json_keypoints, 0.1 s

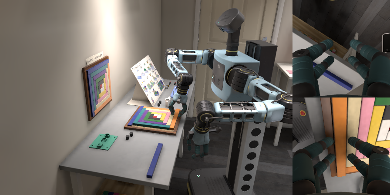R 345 13 46, 18 -5 -98, 93 -30 19, 25, tips 19 -21 131, 19 20 131, -19 20 131, -19 -20 131. L 330 443 76, 4 -25 -97, -20 95 -26, 28, tips 18 23 131, 19 -22 131, -19 -22 131, -19 22 131. Base. Camera 559 1275 675, -2 -92 -38, -100 3 -1
{"right": {"points": [323.7, 18.4, 164.3, 324.3, 19.5, 42.2, 366.5, 5.8, 50.7], "thumb": [18.6, -21.3, 130.8], "index": [18.6, 20.1, 131.1], "middle": [-18.6, 20.3, 131.1], "ring": [-18.6, -20.2, 131.4]}, "left": {"points": [324.9, 473.6, 192.0, 324.9, 466.2, 69.8, 334.5, 420.4, 82.2], "thumb": [18.4, 22.7, 131.0], "index": [18.6, -21.9, 131.0], "middle": [-18.6, -21.9, 130.8], "ring": [-18.6, 22.0, 131.1]}, "base": [0.0, 0.0, 0.000]}

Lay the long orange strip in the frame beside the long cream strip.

{"right": {"points": [325.0, 5.1, 201.2, 324.0, 6.5, 78.9, 368.2, -7.9, 87.6], "thumb": [18.6, -21.6, 130.7], "index": [18.6, 22.0, 131.1], "middle": [-18.6, 21.7, 131.1], "ring": [-18.6, -22.1, 131.4]}, "left": {"points": [371.8, 447.3, 193.9, 369.7, 448.9, 71.5, 394.1, 408.2, 80.1], "thumb": [18.4, 22.8, 131.0], "index": [18.6, -22.0, 131.0], "middle": [-18.6, -22.0, 130.7], "ring": [-18.6, 21.6, 131.0]}}
